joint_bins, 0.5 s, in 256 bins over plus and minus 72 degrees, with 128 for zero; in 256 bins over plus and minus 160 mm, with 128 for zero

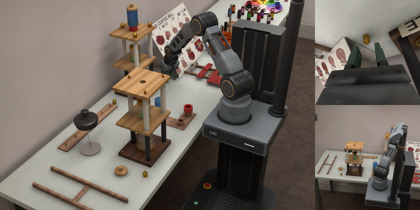R joints 116 44 96 -3 21 6, -184 -497 881, -17 -30 -94, 88 -48 0, 37. Torso joints 524. Base. Camera 1491 477 2006, -70 -44 -57, -51 86 -3

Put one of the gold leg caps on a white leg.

128 137 122 128 126 128 100 128 128 128 128
